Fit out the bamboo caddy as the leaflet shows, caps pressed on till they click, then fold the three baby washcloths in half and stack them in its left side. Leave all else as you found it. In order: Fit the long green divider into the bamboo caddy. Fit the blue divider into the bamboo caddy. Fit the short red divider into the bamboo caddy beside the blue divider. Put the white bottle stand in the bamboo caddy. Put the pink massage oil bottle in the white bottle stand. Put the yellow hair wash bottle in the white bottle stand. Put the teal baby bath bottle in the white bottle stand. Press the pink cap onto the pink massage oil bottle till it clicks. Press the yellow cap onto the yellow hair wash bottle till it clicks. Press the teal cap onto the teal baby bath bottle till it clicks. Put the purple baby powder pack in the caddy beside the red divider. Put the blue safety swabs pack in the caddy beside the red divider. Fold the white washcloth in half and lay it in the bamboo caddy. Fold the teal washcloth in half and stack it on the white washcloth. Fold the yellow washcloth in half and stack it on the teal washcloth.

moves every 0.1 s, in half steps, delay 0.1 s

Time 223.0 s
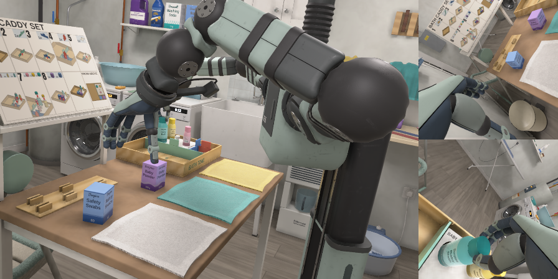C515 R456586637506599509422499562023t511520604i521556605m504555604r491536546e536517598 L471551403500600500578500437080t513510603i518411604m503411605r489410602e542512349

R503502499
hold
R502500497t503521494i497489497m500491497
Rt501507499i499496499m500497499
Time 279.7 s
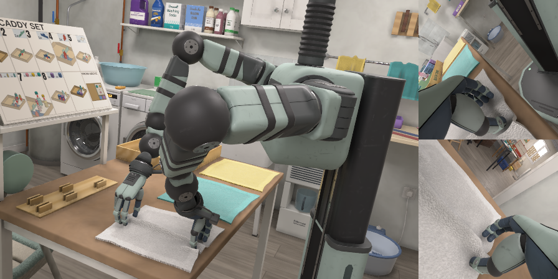C515 R459619470500600500458499409040t513513604i520565605m505565605r492534556e484507512 L505619450501600500458500409038t512486604i517436605m503434605r490432602e498528374

Rt500492500m500507501 Lt500510500i500493500
Ri501506500 L502504501i500494500
Rt501500500i500501500m500502501 Lt501500500i500499500m500499501r500503500
Rt501513499i499494500m500496500r500500499 Lt501489499i500505500m500502500r500506500
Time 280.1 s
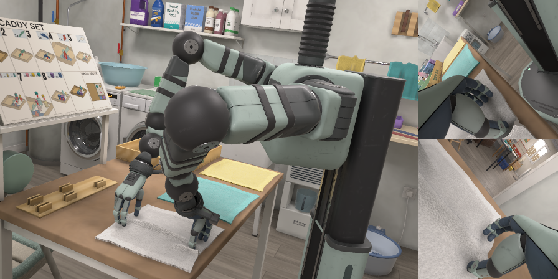C515 R459619470500600500458500409048t512508604i520569605m505567605r492534556e484507512 L505619450500600500458500409046t512492605i517432605m503433605r490432602e498528375

Rt502527495i499487498m500489497r500500497 Lt502476496i500512498m500506499
Rt503539488i498480496m499483495 Lt503466491i500519496m500509498
Rt503533488i499481496m499482495 Lt503467489i500521495m500511498r500504500
Rt501515495m500489498r500500498 Lt501484495i500513498m500510499r500506500
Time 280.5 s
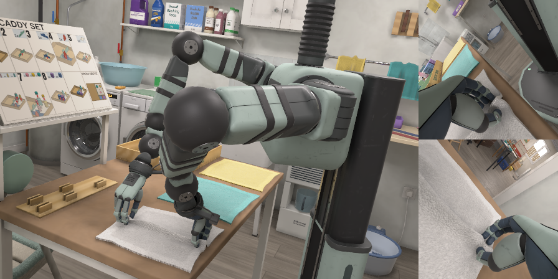C515 R459619470500600500458499409007t514536599i519557604m505554601r492534553e484507512 L505619450501600500458500409012t514467600i518445603m503439604r490438602e498528375

Rt500499502i500492499m500497501r500500498 Lt500500501i500506500r500508500
R505504503t499496503i500494500m500498501r500500498 L501504498t499504502i499504500m500504500r500507500
Rt499494503i500496500m500499501r500500498 Lt499505503m500503500r500506500
Rt499494503m500499501r500500498 Lt499505502i500502500
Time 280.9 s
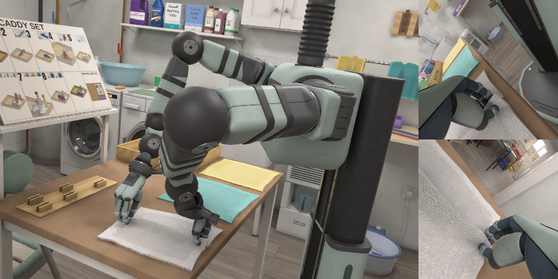C515 R459619470499600499458499409005t514536600i520555605m505551603r492534551e484507512 L505619450501600500458501409008t514466601i517447604m503444604r490446602e498528375

Rt499495502i500497500m500500501 L501506498t499505502i500500501m500501501r500501500
Rt499492502i500501500m500505501r500500502 Lt499508502i500497501m500498501r499496500
Rt499487502i500505500m500509501r500500505 Lt499512502i500492501m500495501r499491500
R504506505t499486502i500507500m500510501 Lt499512502i500491501m500494501r500491500
Rt499487502i501507501m501510502r500500504 L501504498t500512501i500490501m500494501r500493500
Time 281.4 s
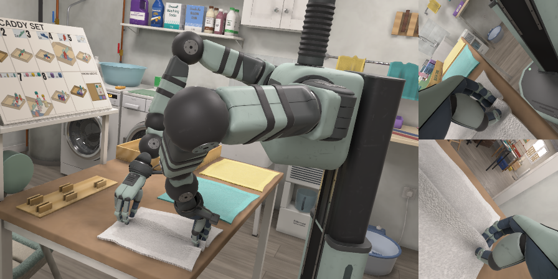C515 R459619470499600499458499409014t513528603i519556605m505554604r492533552e484507512 L505619450501600500458501409015t513473603i517447604m503444604r489445602e498528375

Rt499487502i501507501m501509502 Lt500512501i500489501m501494501
Rt499487501i501508501m501508502 Lt500511501i501490501m501494501
R503504502t499486501i501508501m500508502 Lt500510501i501491501m500494501
Rt499487501i501507501 Lt500509501i501492501
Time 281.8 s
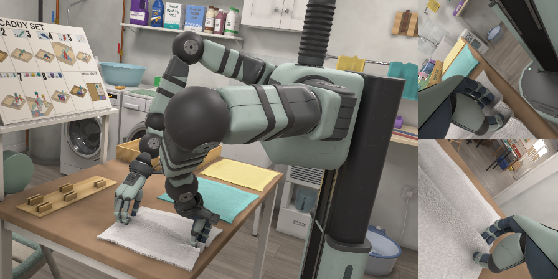C515 R459619470499600500458499409025t513522604i520559605m505560604r492533555e484507512 L505619449500600500458500409028t513481604i517441605m504440604r489438602e498528375

Rt500489501m500507502 Li500493501
Rt500498501i500502501m500503501 Lt500500501i500501501m500501501r500502500
R502504501t501510499i500497500m500497500r500500499 Lt501490499i500504500m500502500r500505500
Rt502521495i499491498m500492498r500500498 L501504498t502479495i499511498m500505499
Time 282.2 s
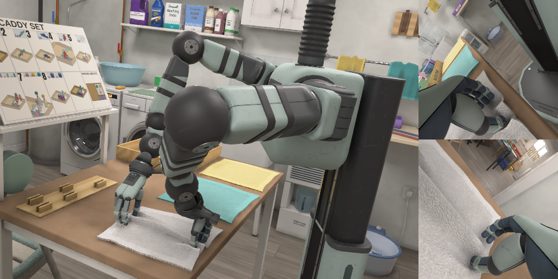C515 R459619470500600500458500409033t512516605i520562605m505561605r492533555e484507512 L505619450500600500458500409032t513483605i518438605m503439605r489439602e498528375

R502504501t503529491i499486497m499487496r500500497 L501504498t503471490i499516496m500508498r500504500
Rt503529488i498484496m499485495 Lt503473489i499517495m500509497r500503500
Rt501516493i499489497r500500498 Lt501488495i500511497m500507499r500504500
Rt499505499i499493498m500493498r500500498 Lt500499501i500507499m500504500r500504500
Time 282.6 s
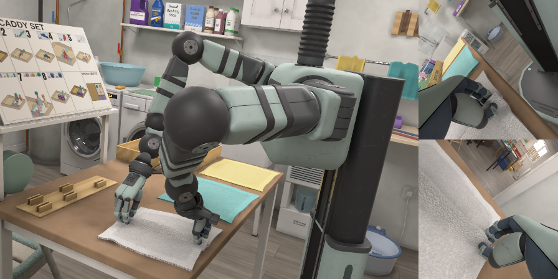C515 R459619469500600499458499409003t515538599i519554604m504553603r492534553e484507512 L505619449501600500458501409004t514461599i517446604m503444604r489444602e498528375

R501504505t499499501i500495499m501496499r500500498 Lt499503502i500505499m500503500r500504500
Rt498497502i500496500m501497500r500500498 L501506498t499504503i500504500r500504500
R502506504t498495503i500497500m500498500r500500498 Lt499504502i500502500m500503500
Rt497494502i500498500m500499500r500501498 L501504498t500503501i500501500m500502500r500502500
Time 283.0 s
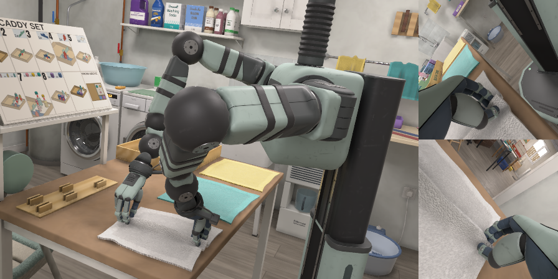C515 R459619469499600499458499409006t515535601i519554605m505552604r492534550e484507512 L505619450501600501458501409008t513467602i517448605m503445604r489449602e498528374

Rt498495502 Lt500503501r500502500
Ri500499500r500501500 L501506498t500503501r500501500
R503504506t499494502i500500501m500501501r500500503 Lt500505501i500499500m500501500r500498500
Ri501502501m500502502r500499507 Li500498501m500499501r500496500
R504506505t498492502i501500500r500499505 Lt500507502i501498501m500501501r500496500
Rt499497501i500498500m500499501r500500504 Lt500503502i501500501m500502501r500499500
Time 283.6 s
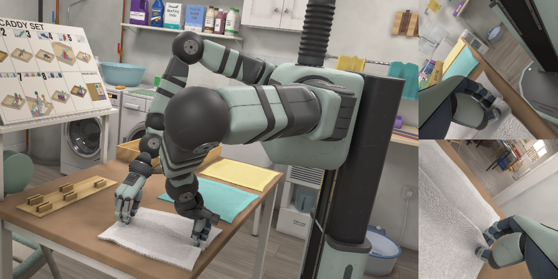C515 R459619470499600499458499409011t514530603i519554605m505553605r492534552e484507512 L505619450501600501458501409011t513470603i517448604m503445605r489449602e498528375

Rt499502500m500499500r500500501 Lt500498500m500501500r500503500
Rt500511496i499493498m500495497r500500499 L501504498t501486495i500507498m500504498r500505500
R504506505t502520492i499489496m500491495r500500497 Lt502477490i499512495m500507497
Rt503526487i498485494m499487494 Lt503475488i499515494m501509497
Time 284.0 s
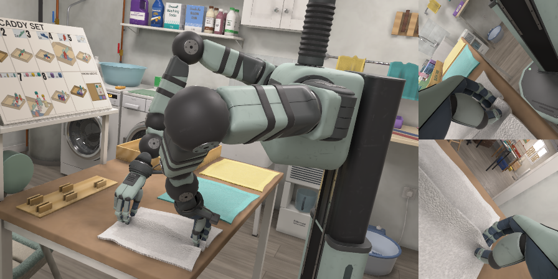C515 R459619469499600499458499409010t513530603i519553605m505552605r492534555e484507512 L505619450500600500458501409009t513469603i518448605m503446605r489449602e498528375

R504504505t503525486i498484493m499487494r500500498 L501504498t503477488i499514494
Ri498484494r500500498 Li500515494m500506498r500501500
R503504506t503523487r500500498 Lt503479489i500514494r500502500
Rt503522488i498485495r500500498 L502504501t502482491i499513495m500505498
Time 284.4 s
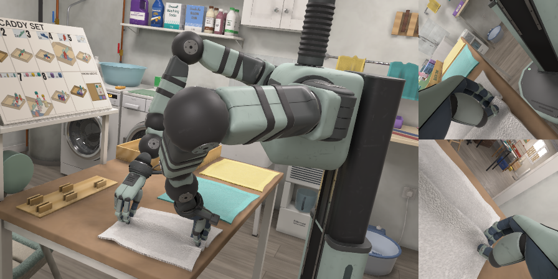C515 R459619469499600499458499409002t514536602i519552604m505550603r492534552e484507512 L505619449501600500458500409001t513464602i517450604m504450604r489451602e498528374

R504506505t502520490i498486495m499488495r500500498 Lt502485493i498511496m500504499
Rt503526485i497483493m499485493r500500498 Lt503478488i499515494m501506498
Rt504527484i497483493r500501498 Lt504477487i500516493m501507497
R503506506t504528483i498482492m500484492 L502506501t504473484i499519492m501508497r500502499
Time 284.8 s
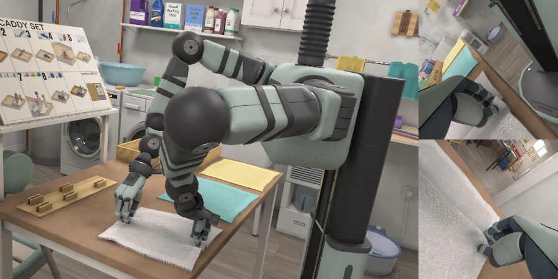C515 R459619469499600499458499409002t513536602i519551605m504550604r492534549e484507512 L505619449500600500458500409001t513464602i517450604m503450604r489453603e498528375

Lt504472483
Rr500501499 Lt504471482m500509496r500501500
L505504499i496519491r500501500
R506504506m501484492 Lt504470482m499509496r500502500
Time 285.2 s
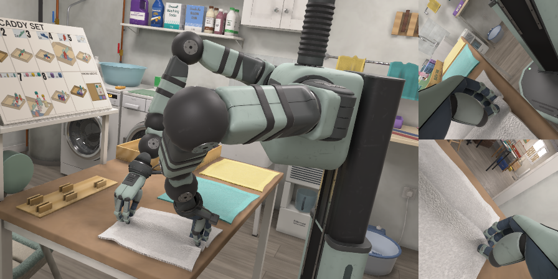C515 R459619469499600499458499409001t513536602i520551605m503549604r492535548e484507512 L505619450500600500458500409000t514464602i522452604m504451604r489454602e498528375

Rr499501499 Li496519491
Ri497482492 L499504502i499520490
Rt504529482 Li500521490m501510496
Rm499483491 Lt506471481
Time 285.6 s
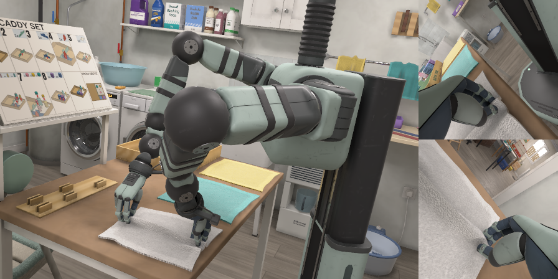C515 R459619469499600499458499409001t515536602i521550605m505549604r491536547e484507512 L506619449501600500458500409000t511463602i517451605m502451604r489454603e498528374

Ri494483493 Li499521490
hold
Lt506470481
R504502505i494483492 L501502503t506470481
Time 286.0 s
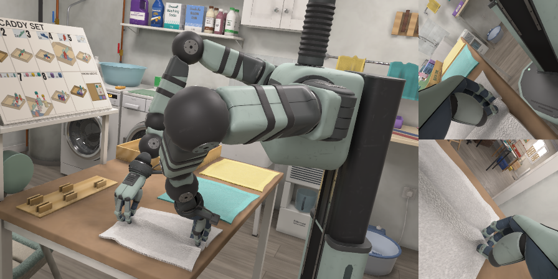C515 R459619470499600499458499409001t514536602i523549605m503549604r491536547e484507512 L505619449501600500458500409000t512463602i518451605m503452604r489455602e498528375

R504498505 L502498501r501502500
R504492505 L499492502
R503486502t504530482 L501486503
R503482502 L503482502
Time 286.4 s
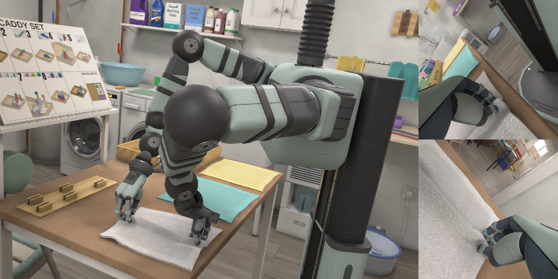C515 R459618470500600500458500409001t514535602i522549605m503549604r491536547e484506512 L505618449500600500458500409000t512463602i519451605m503452604r490455603e498527374

R503478502 L503480502
R502478501i494482492m501483491 L502478501
R502478501 L502478501
R502478501m500482490 L502480501
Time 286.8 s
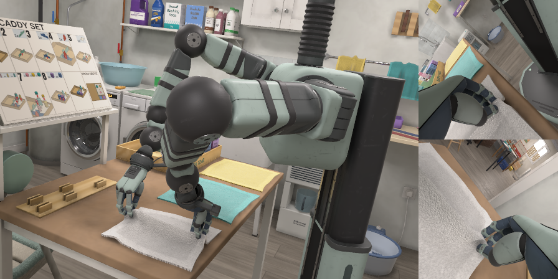C515 R459614470500600500458500409001t516535603i525548605m505550605r491536547e485502512 L505613449500600500458500409000t512463602i519451605m503452604r490456603e498524374

R502478501t502532481i491484493m498481490 L502480501
R502476501 L502476501
R502474501 L501472503
R502470501t502532480i491483492m499480489 L501470503
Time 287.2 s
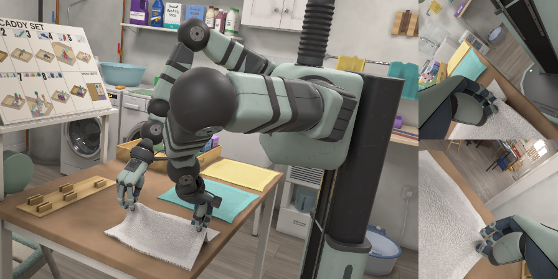C515 R459609470500600500458500409001t516535603i526548605m505549606r491536547e487498512 L505608449500600500458500409000t512463602i519451605m503451604r490456603e499521373

R502468501 L502470501
R501468503i493481491 L502470501
R501468503i499479490 L502468501
R502468501t504532480 L501468503
